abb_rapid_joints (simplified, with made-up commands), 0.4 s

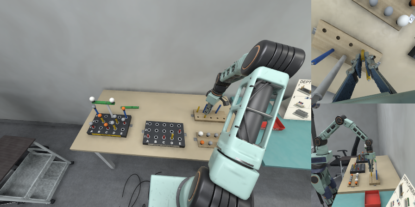R joints 26 50 9 88 -10 43 -57, 551 -193 90, -1 0 -100, -70 72 1, 10. Torso joints 422. Base. Camera -1 140 758, 67 5 -74, 7 -100 0
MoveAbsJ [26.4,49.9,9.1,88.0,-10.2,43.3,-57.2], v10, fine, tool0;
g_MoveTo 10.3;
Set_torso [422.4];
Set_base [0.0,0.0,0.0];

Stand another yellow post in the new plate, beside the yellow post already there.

MoveAbsJ [25.9,42.8,9.9,91.7,-9.3,46.8,-56.2], v150, fine, tool0;
g_MoveTo 0.0;
Set_base [-0.1,0.2,0.0];
